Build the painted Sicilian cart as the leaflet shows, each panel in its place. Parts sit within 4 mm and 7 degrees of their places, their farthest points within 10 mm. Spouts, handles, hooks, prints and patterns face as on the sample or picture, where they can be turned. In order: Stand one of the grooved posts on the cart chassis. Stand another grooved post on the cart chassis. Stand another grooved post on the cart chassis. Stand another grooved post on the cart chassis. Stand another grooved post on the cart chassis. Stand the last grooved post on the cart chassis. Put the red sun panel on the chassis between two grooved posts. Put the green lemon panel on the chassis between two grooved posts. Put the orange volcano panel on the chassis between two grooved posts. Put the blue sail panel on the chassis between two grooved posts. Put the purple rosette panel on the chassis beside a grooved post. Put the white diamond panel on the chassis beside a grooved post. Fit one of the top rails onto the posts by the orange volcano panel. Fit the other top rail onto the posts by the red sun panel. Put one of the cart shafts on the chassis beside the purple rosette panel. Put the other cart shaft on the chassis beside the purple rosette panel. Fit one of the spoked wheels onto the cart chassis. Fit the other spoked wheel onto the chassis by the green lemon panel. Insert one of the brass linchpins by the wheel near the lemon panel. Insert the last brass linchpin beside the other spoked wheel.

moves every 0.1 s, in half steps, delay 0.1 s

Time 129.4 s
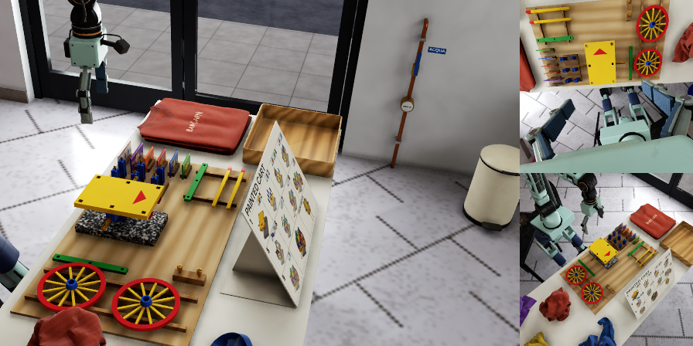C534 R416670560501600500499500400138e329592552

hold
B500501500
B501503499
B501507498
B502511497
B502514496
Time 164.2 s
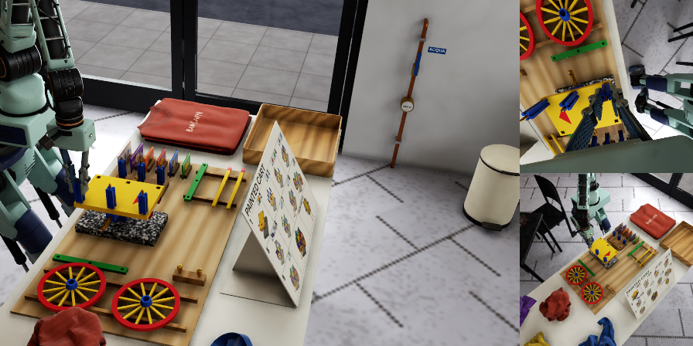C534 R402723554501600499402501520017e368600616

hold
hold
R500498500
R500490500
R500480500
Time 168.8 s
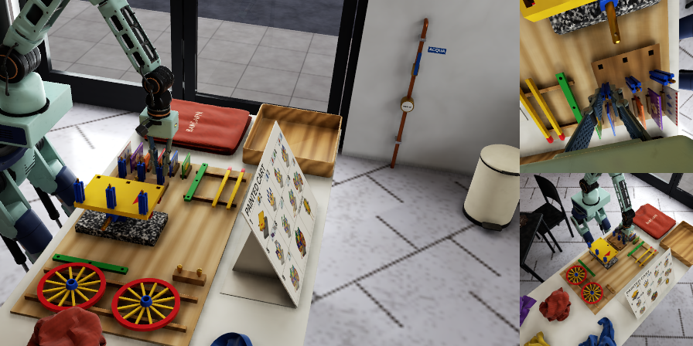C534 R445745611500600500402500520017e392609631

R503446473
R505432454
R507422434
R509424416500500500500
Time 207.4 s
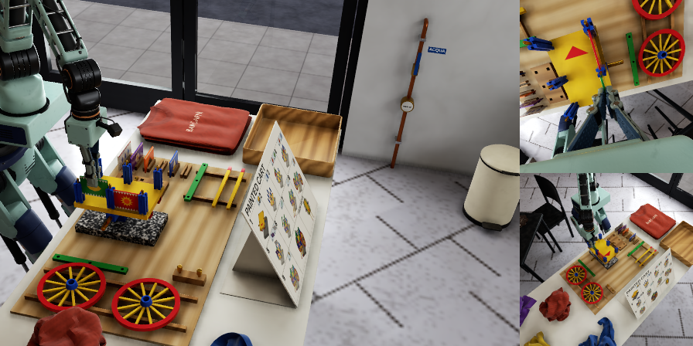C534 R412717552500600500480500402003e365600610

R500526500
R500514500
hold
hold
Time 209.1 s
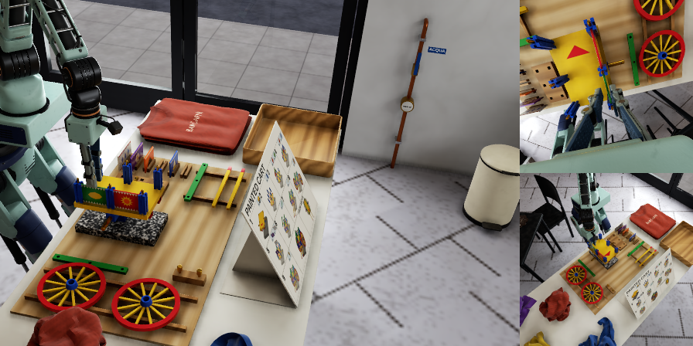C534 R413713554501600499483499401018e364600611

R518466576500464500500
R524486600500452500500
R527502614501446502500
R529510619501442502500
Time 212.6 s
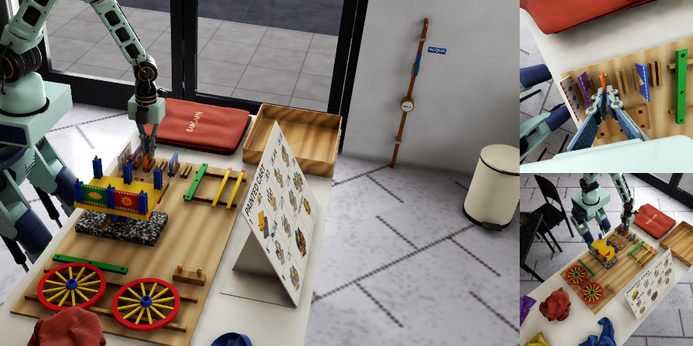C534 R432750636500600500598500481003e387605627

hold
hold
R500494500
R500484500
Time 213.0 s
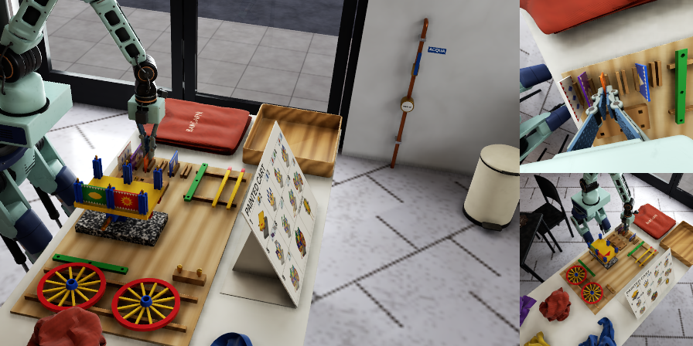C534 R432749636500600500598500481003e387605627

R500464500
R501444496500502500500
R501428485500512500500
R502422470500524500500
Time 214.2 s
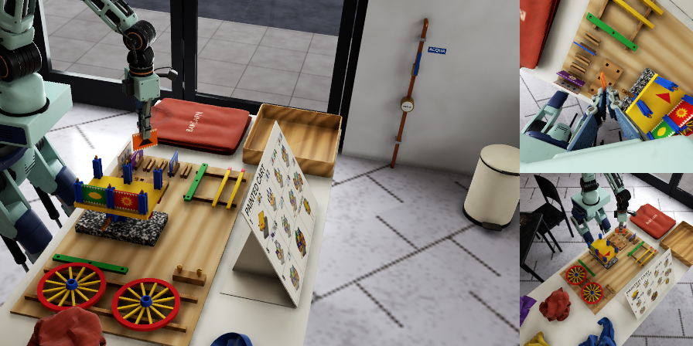C534 R435713606501600500552500414003e365596628

R510468406498564501500
R510474408498564501500
R508478415498560501500
R508486425500550500500
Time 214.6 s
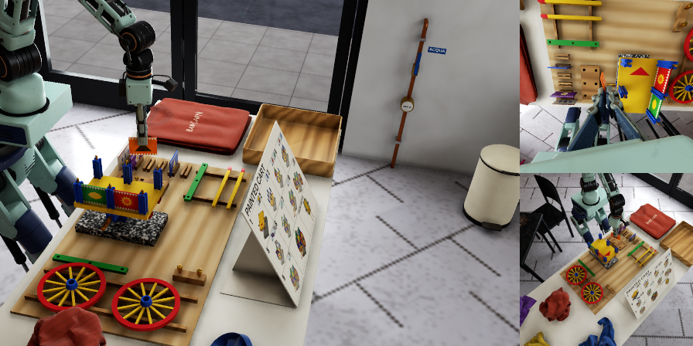C534 R437706586500600500506500400003e367597623

R506496445499538498500
R505504465497524499500
R500508483
R501508496500502500500
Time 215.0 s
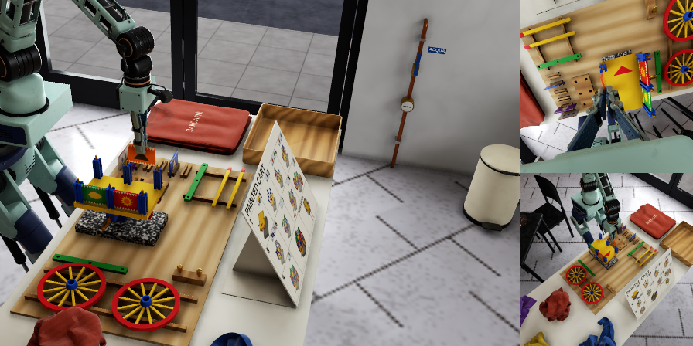C534 R439705575501600499481500402003e371599619

R501504502500500500500
R501502502
hold
R500500500
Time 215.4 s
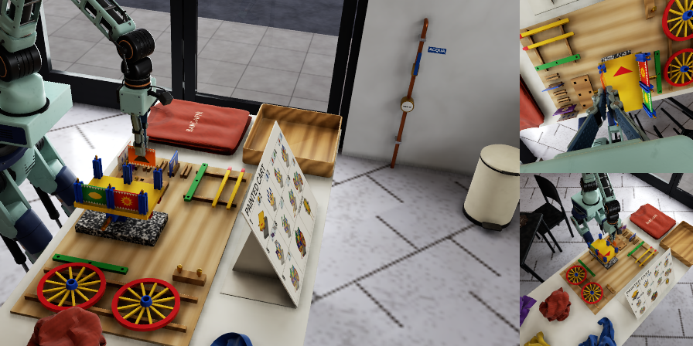C534 R439706575501600499480499402003e371600619

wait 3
R500502500
R500504500
R500508500
R500510500
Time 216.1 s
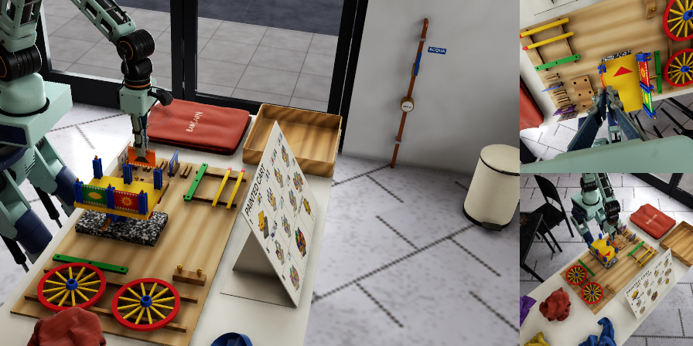C534 R439707575501600499481499402003e371600619

R500510500
R500508500
hold
hold
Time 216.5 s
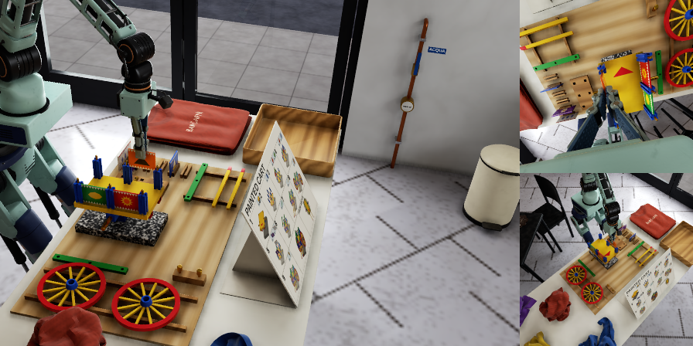C534 R439709575501600499481499402003e372600618

hold
R500512500
R500524500
R500538500
R500544500
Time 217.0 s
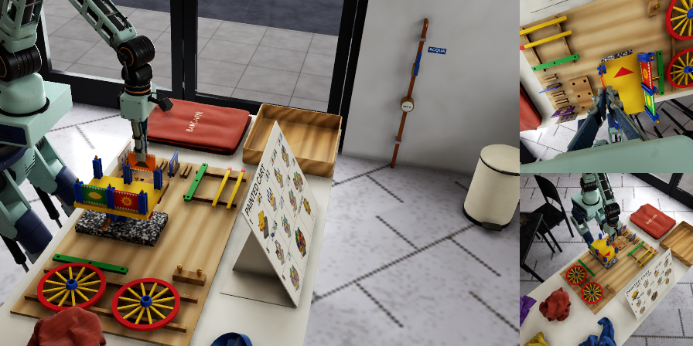C534 R439711575500600499481500402003e373601617

R500546500e511512482
R500542500
R500526500
R501514502
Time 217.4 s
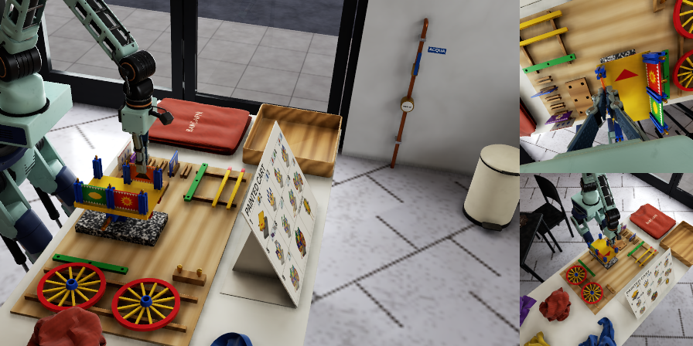C534 R439721575500600499480499402003e376603614

R500504500
hold
hold
R500502500500500500512
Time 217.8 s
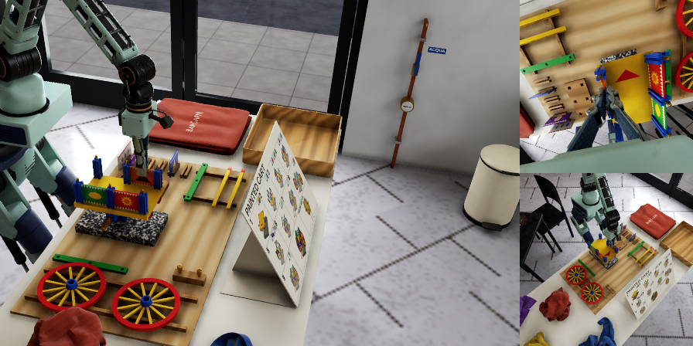C534 R439722575501600499481499402003e376604614

hold
hold
hold
hold
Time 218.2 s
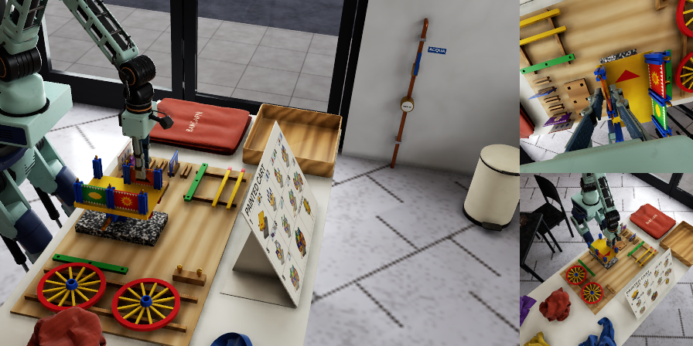C534 R439723575501600499480500402018e377604614

hold
R500494500
R500484500
R501468502
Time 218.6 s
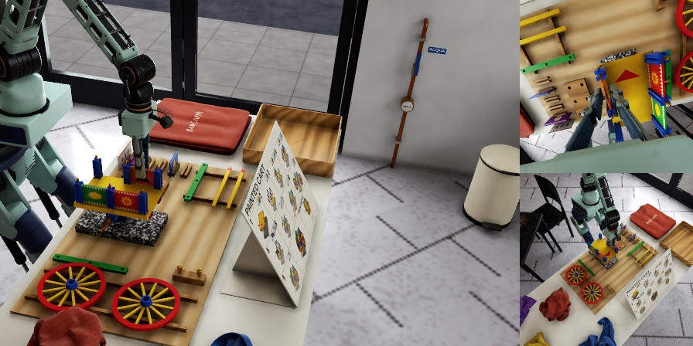C534 R439721575501600499481499402018e376603614

R500450506500496500500
R504446518500486500504
R509458533500474500500
R513490550500458500500
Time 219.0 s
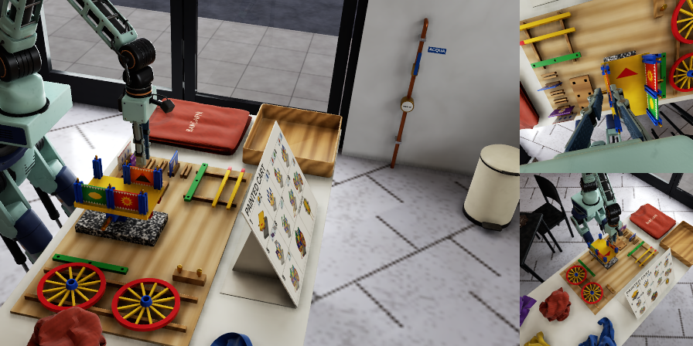C534 R439712578501600499488499401022e373601617

R516522571500444500500
R520540582500436500500
R521548584501434502500
R521552586501432502500
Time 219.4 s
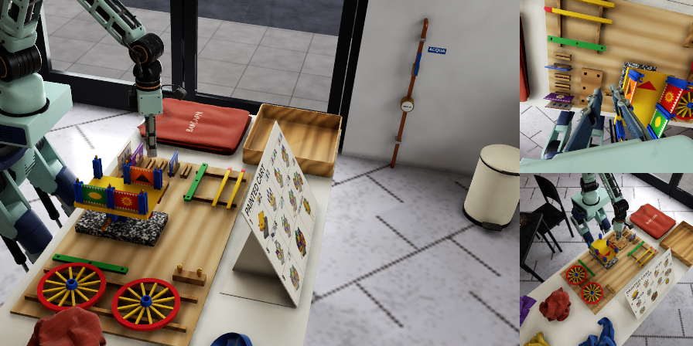C534 R443716593501600499529499404022e373600620

R520552588500432500500
R519548586502432499500
R519548585502432499500
R521550584502434499500
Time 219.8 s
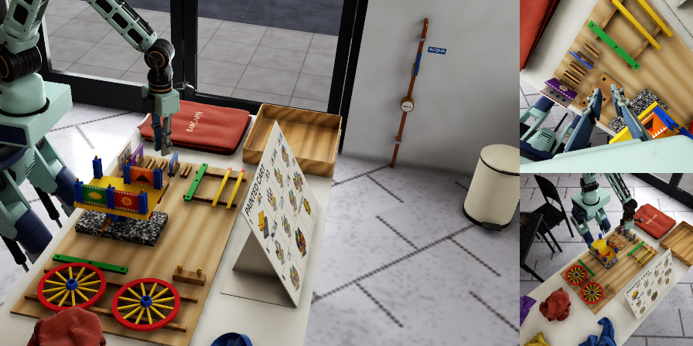C534 R447728612500600499573499432022e379603621

R520550582500436500500
R519546572500444500500
R513542557502456499500
R509532537501472497500
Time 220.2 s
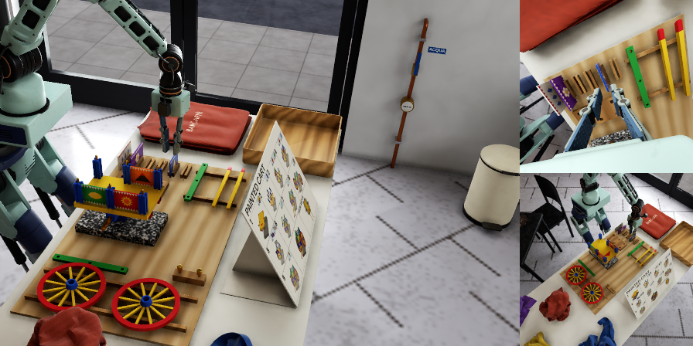C534 R452738629500600499595500470022e388607622

R504520518499486498500
R502510506500494500500
hold
hold
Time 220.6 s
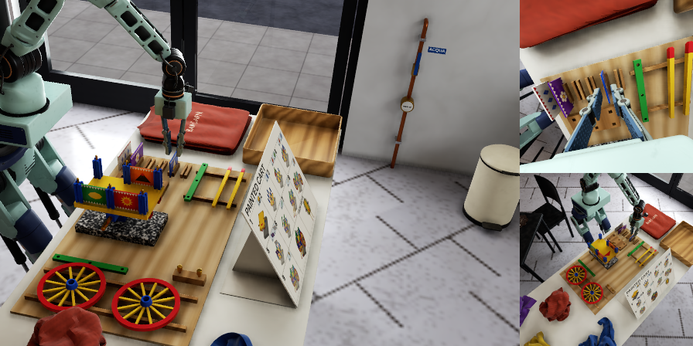C534 R453742632500600499598500481022e392610622

hold
hold
R500500500
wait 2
R500504500
R500508500
R498516501
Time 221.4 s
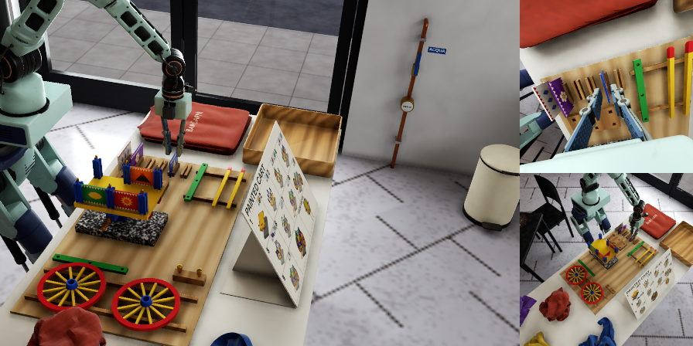C534 R453742632500600500598500480022e392610622

R498522501
R498526501
R498526501
R498518501
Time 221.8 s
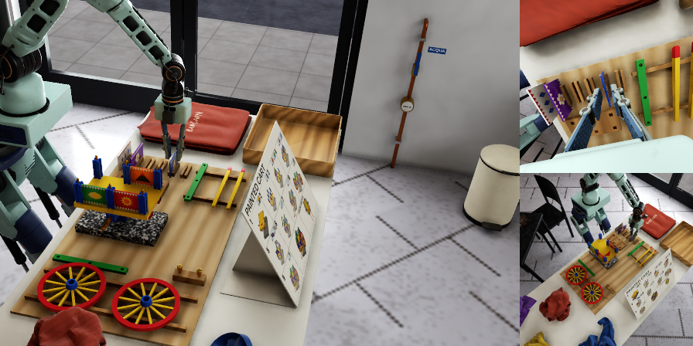C534 R452747632500600500598500480022e395613621

R500510500499500498478
R500504500
R500502500500500500500
hold
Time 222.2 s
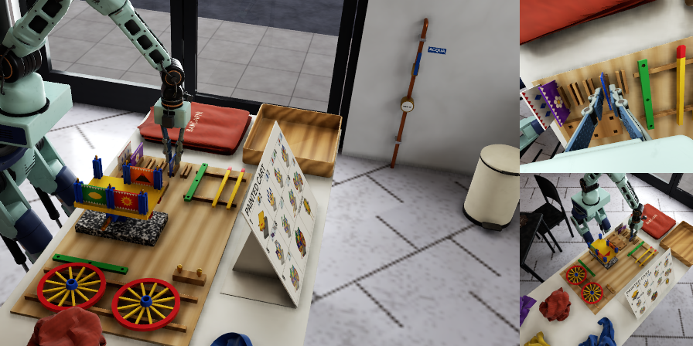C534 R452750632501600499598499480005e396613622

hold
hold
hold
R500494500
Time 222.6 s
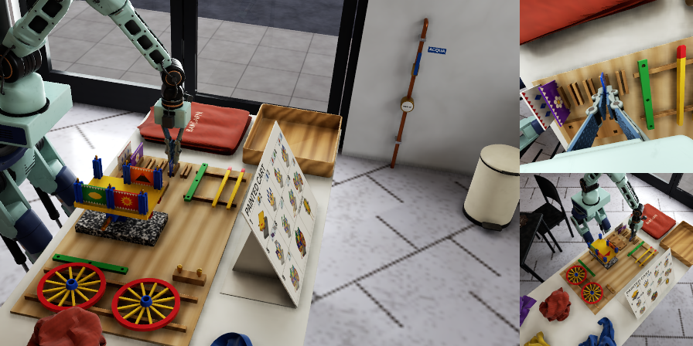C534 R452750632501600500598499481003e396613621

R500484500
R500462500
R497444497500504500500
R490430484500512500500
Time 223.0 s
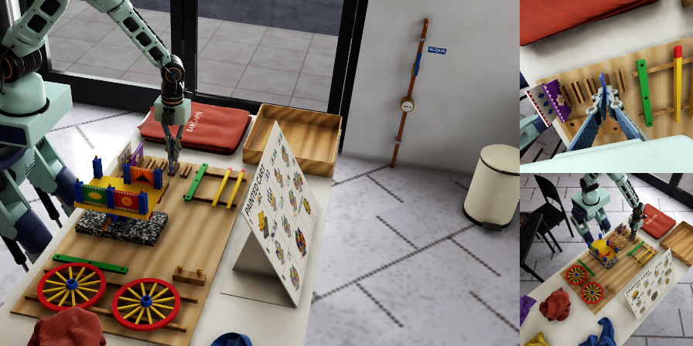C534 R452744632501600499598499480003e391609622

R481426471500524500500
R469432454501540502500
R460444440501552502500
R456454428501560502500
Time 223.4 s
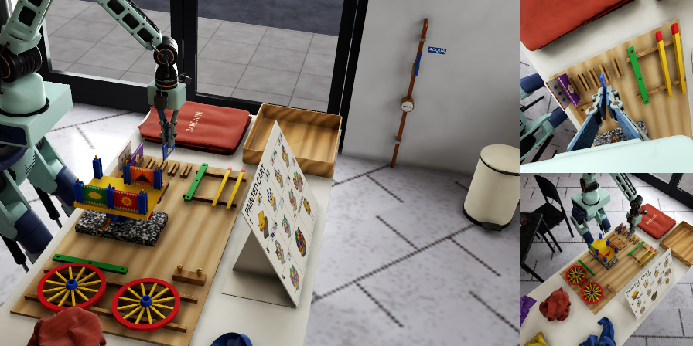C534 R448730626501600499593499463003e381603623

R452456423500564500500
R450458424500564500500
R450456424501564502500
R452456423501564502500
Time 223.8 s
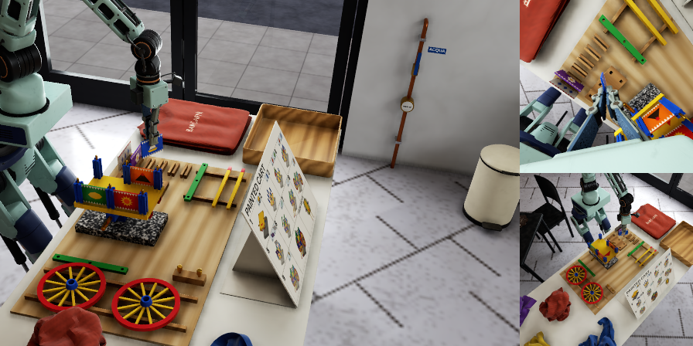C534 R436719609501600500562499421003e366597625

R452456423498564501500
R450458424498566501500
R452460428501564502500
R457464430501558502500
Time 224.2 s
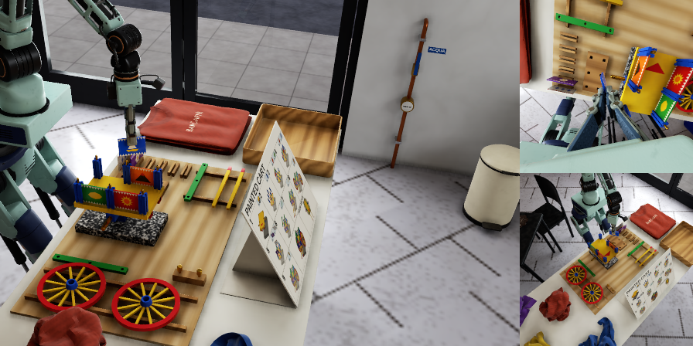C534 R426710592501600500517499401003e358594627

R461472437499552503500
R474486456498536501500
R483500474498522501500
R492506488498512501500
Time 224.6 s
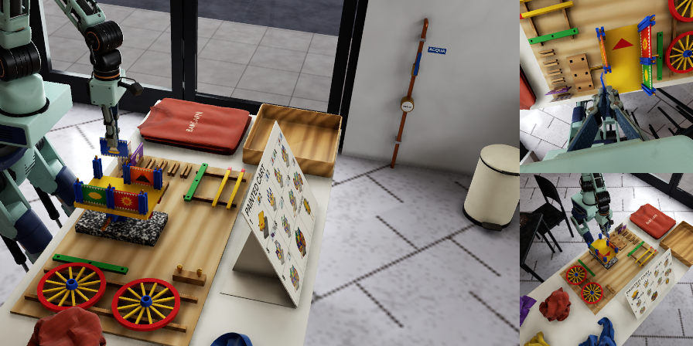C534 R419705581501600500485500401003e356594627

R499508496
hold
hold
hold
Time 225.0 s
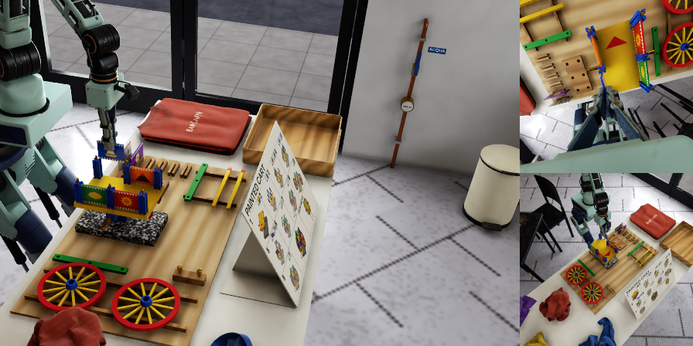C534 R418706579500600499480499402003e357594627

hold
R500500500
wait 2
R500502500
R500504500
R498508501
R498510501502498499500
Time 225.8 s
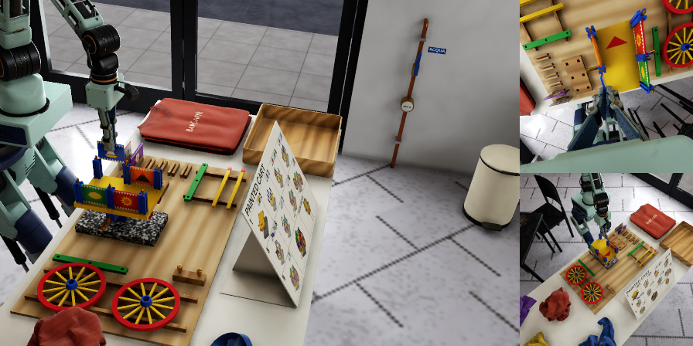C534 R418707579500600499480499402003e357594627

R500510500
R501508497500500500500
hold
hold
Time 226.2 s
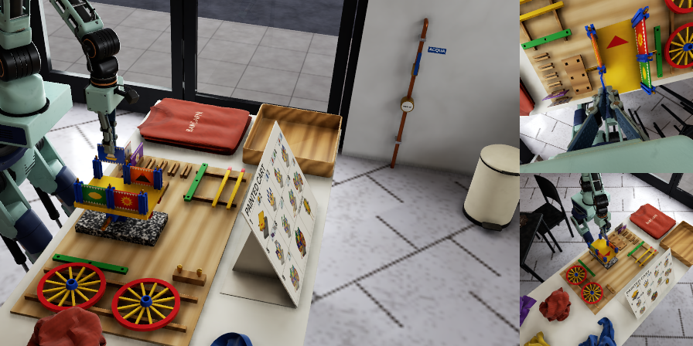C534 R418709579501600500481500402003e358594626

R498500501
hold
R500502500
R500512500
R500522500
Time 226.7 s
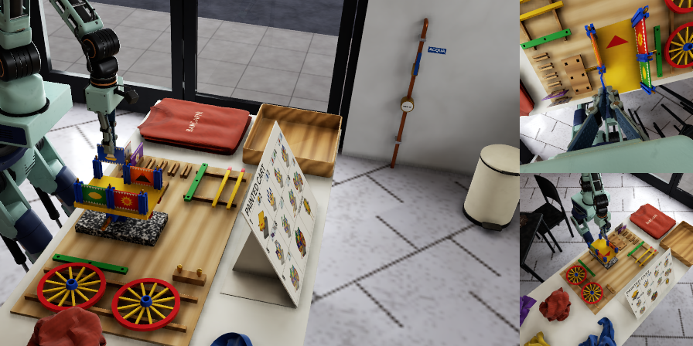C534 R418709579501600500481500402003e358594626

R500536500
R501546502
R500548500
R500540500
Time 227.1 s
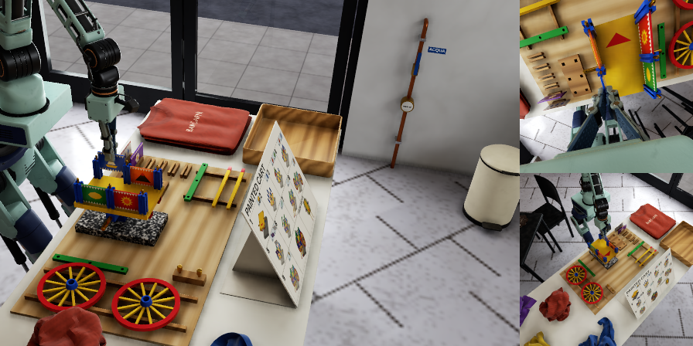C534 R418716579500600500481500402003e361596623

R500526500
R500512500
R500504500
hold
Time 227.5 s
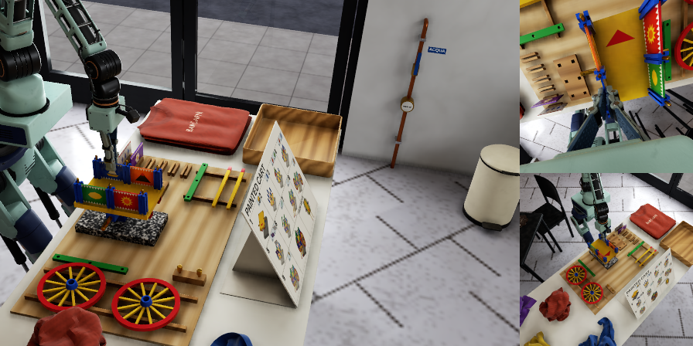C534 R418722579501600500481500402003e363597620

hold
R500502500500500500512
hold
hold
hold
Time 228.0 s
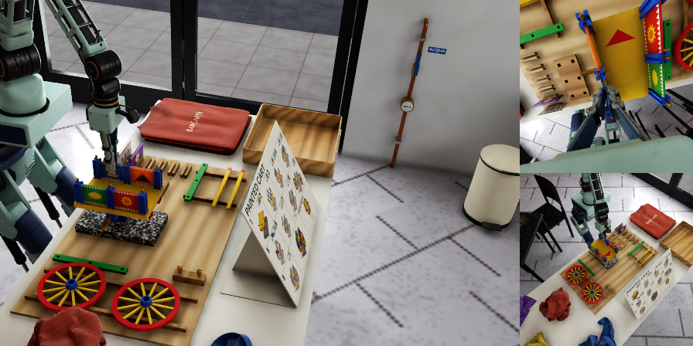C534 R418723579500600500481500402011e364597620

hold
hold
R500494500
R500484500
R501468502500502500500
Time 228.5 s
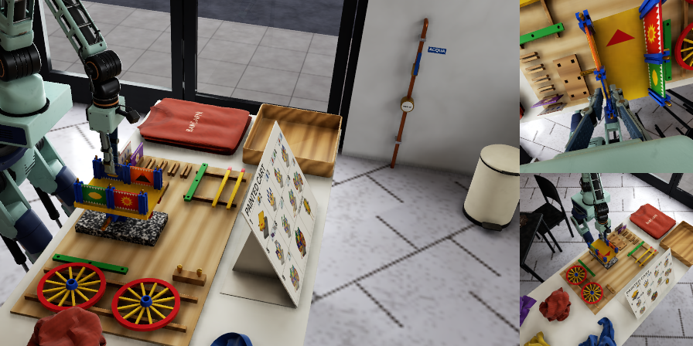C534 R418722579500600500481500402018e363597620

R502448506500504500500
R502446518500512500504
R502460535500526500500
R504490554501542502500
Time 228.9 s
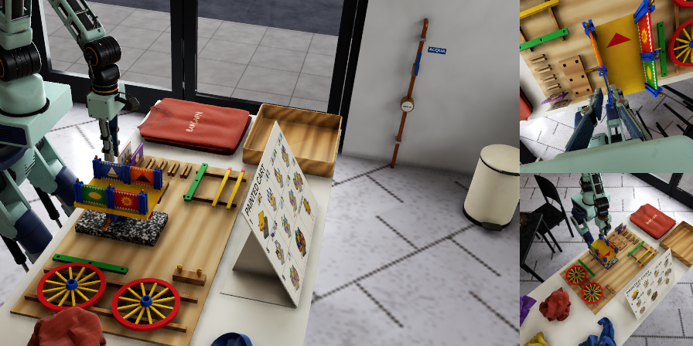C534 R418713581501600499476500403019e359595625

R506522572501554502500
R508542584500564500500
R507548588500568500500
R507548588502568499500
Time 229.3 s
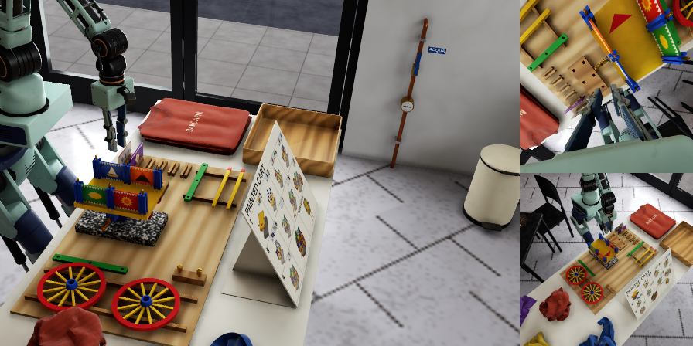C534 R419717598500600499437499423022e358594631

R508552590502570499500
R507550588502568499500
R507550588502570499500
R507550587499568498500
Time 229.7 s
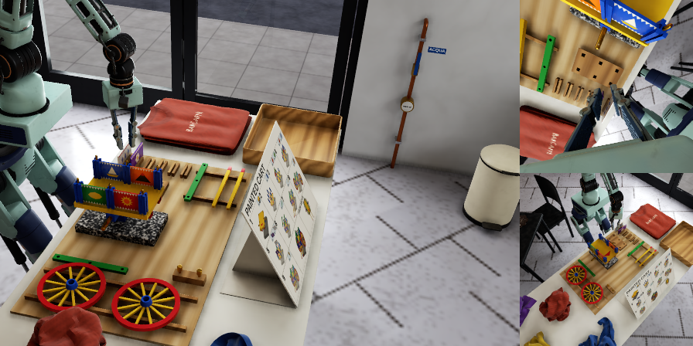C534 R421727615500600500409500458022e362594633

R506548585500566500500
R505546575502558499500e541512509
R505540557502546499500
R504530537502530499500
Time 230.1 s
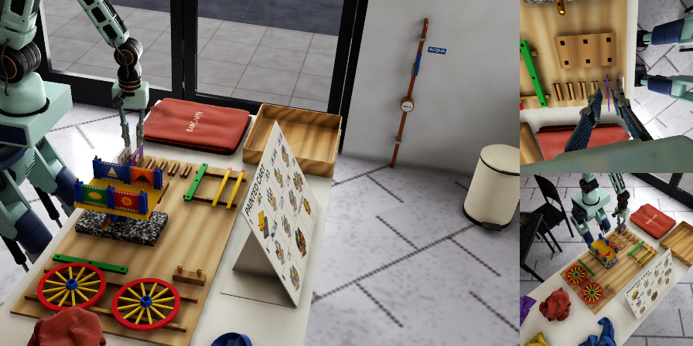C534 R422738635500600499400500508022e373597636

R503520520501516497500
R500510506
R498504501500502500500
hold
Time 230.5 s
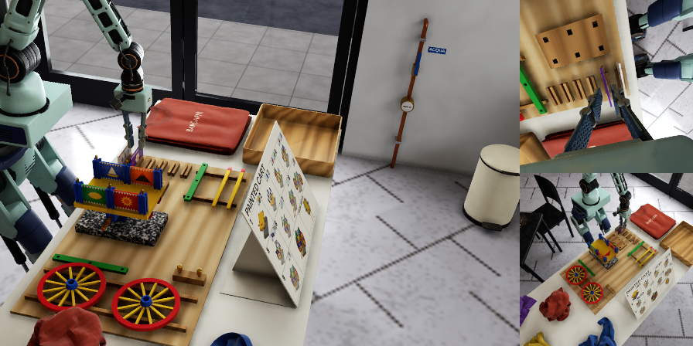C534 R423742639501600500402501519022e375598637

hold
hold
hold
R502504499
R502508499
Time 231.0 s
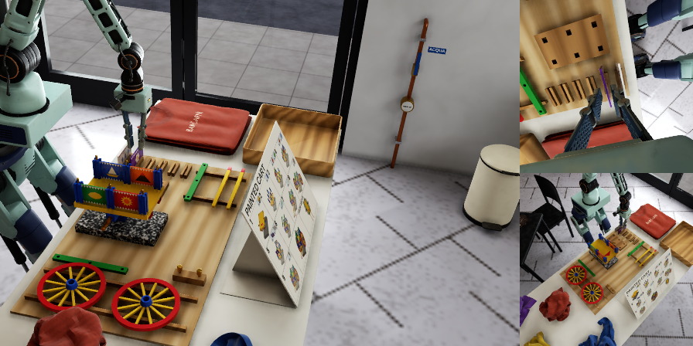C534 R423742639500600500402501519022e375598638

R500516500
R498522501
R498526501
R500524500
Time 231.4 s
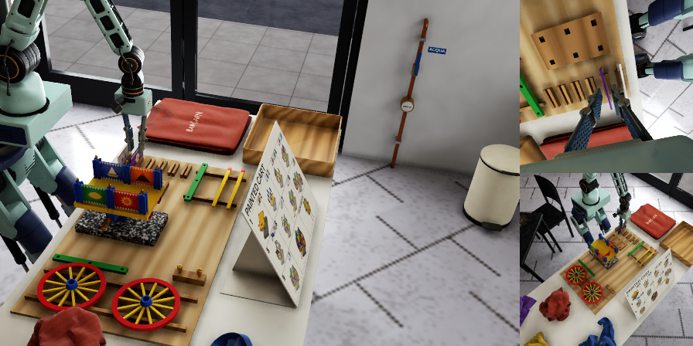C534 R423745638500600500402500519022e379600637

R500518500
R499512498500502500478
hold
hold
